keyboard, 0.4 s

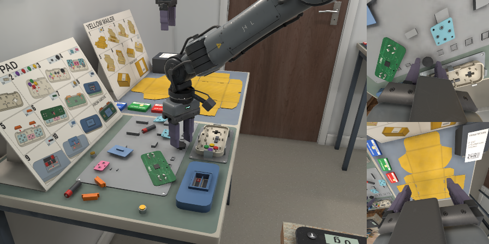R -59 213 1282, 0 100 0, 24 0 97, 94. L -4 440 765, 0 100 0, 74 0 67, 39. Base. Camera 470, 0 45 89, 100 0 0

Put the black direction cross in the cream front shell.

L> a1 f7
